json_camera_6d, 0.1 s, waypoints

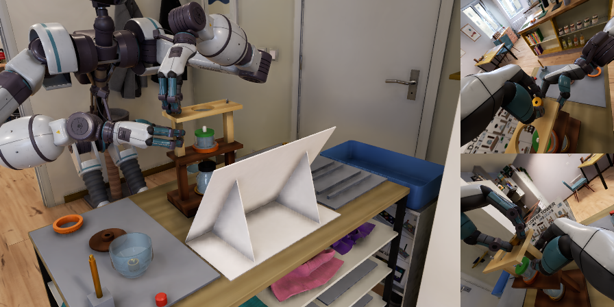R -158 -57 1061, 82 1 57, 54 31 -79, 18, tips 21 40 153, 30 77 154, 5 78 154. L -154 -134 1034, 5 92 39, 18 -39 90, 19, tips 24 -38 152, 34 -78 153, 8 -77 153. Base. Camera 588, -3 -93 -38
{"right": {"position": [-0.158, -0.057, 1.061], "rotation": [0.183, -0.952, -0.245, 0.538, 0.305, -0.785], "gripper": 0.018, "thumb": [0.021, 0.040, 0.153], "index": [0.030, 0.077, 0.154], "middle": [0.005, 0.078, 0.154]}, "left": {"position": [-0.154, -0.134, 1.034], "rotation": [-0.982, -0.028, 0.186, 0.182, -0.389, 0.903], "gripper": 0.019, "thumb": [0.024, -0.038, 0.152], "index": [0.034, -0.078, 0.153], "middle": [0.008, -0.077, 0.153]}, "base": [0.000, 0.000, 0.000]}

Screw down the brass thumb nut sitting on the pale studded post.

{"right": {"position": [-0.158, -0.057, 1.062], "rotation": [0.183, -0.954, -0.236, 0.548, 0.299, -0.781], "gripper": 0.003, "thumb": [0.024, 0.073, 0.140], "index": [0.029, 0.050, 0.143], "middle": [0.006, 0.067, 0.149]}, "left": {"position": [-0.154, -0.134, 1.034], "rotation": [-0.818, -0.188, 0.544, 0.574, -0.337, 0.747], "gripper": 0.005, "thumb": [0.024, -0.068, 0.141], "index": [0.032, -0.063, 0.148], "middle": [0.008, -0.063, 0.148]}, "base": [0.000, 0.000, 0.000]}
